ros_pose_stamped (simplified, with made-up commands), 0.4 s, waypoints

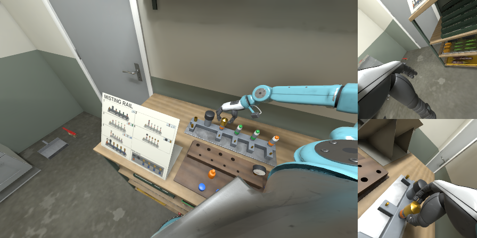R 385 -485 969, 0 0 -100, 88 47 0, 38, tips 15 20 125, 24 73 125, 6 73 126. L 150 400 754, 0 0 -100, -100 0 0, 96, tips 15 12 123, 21 -106 124, 4 -106 125. Base. Head -30 46. Camera 115 -40 1440, 61 -35 -71, -50 -87 0
right_pose: {position: {x: 0.3855, y: -0.4853, z: 0.9686}, orientation: {x: 0.516, y: 0.857, z: 0.001, w: 0.000}}
right_gripper: {position: 0.0381}
right_thumb: {thumb_x: 0.0153, thumb_y: 0.0201, thumb_z: 0.1246}
right_index: {index_x: 0.0235, index_y: 0.0731, index_z: 0.1254}
right_middle: {middle_x: 0.0064, middle_y: 0.0734, middle_z: 0.1256}
left_pose: {position: {x: 0.1497, y: 0.3996, z: 0.7536}, orientation: {x: 0.707, y: -0.707, z: 0.000, w: 0.000}}
left_gripper: {position: 0.0960}
left_thumb: {thumb_x: 0.0152, thumb_y: 0.0120, thumb_z: 0.1231}
left_index: {index_x: 0.0212, index_y: -0.1057, index_z: 0.1242}
left_middle: {middle_x: 0.0041, middle_y: -0.1062, middle_z: 0.1253}
base: {forward: 0.0000, left: 0.0000, turn_left: 0.000}
head: {pan: -0.520, tilt: 0.794}

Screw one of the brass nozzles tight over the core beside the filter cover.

right_pose: {position: {x: 0.3853, y: -0.4852, z: 0.9685}, orientation: {x: 0.522, y: 0.853, z: 0.000, w: 0.000}}
right_gripper: {position: 0.0139}
right_thumb: {thumb_x: 0.0153, thumb_y: 0.0238, thumb_z: 0.1238}
right_index: {index_x: 0.0236, index_y: 0.0645, index_z: 0.1254}
right_middle: {middle_x: 0.0064, middle_y: 0.0631, middle_z: 0.1257}
